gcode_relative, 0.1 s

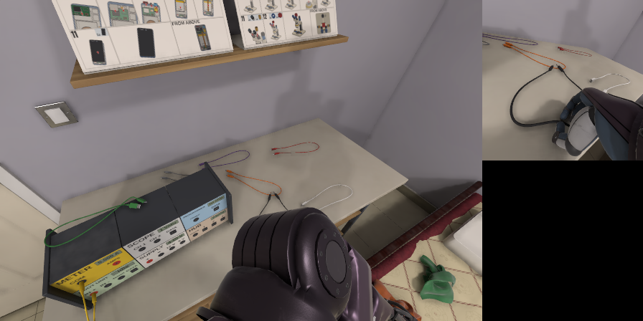R 90 -442 803, 41 -1 -91, -2 -100 0, 0, tips 15 29 90, 16 48 91, 5 36 58, -8 35 51, -18 33 47. Base. Head -65 44. Camera 83 -77 1561, 30 -65 -70, -91 -42 0

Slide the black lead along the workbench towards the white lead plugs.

G91 G1 X0.0 Y0.0 Z0.0 A0.0 B0.0 C0.0 S12.8
M100 (little) 0.0 0.4 1.1
